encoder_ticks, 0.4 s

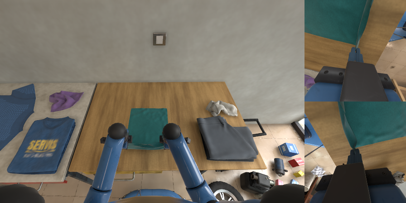R joints -25 -5 117 -4 -104 -66, 399 -84 894, 15 -1 -99, 99 0 15, 3. L joints -13 -8 120 -2 -103 -78, 400 149 895, 15 1 -99, -99 1 -15, 3. Torso joints 732. Base. Head 0 52. Camera 106 0 1652, 62 0 -78, 0 -100 0
1763,1992,3375,2000,866,1296,3,1896,1955,3413,2020,872,1160,3,732,0,0,2048,2047,2636

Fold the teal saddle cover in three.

1810,2091,3288,2034,797,1263,6,1924,2063,3322,2040,791,1138,5,732,0,0,2048,2046,2637
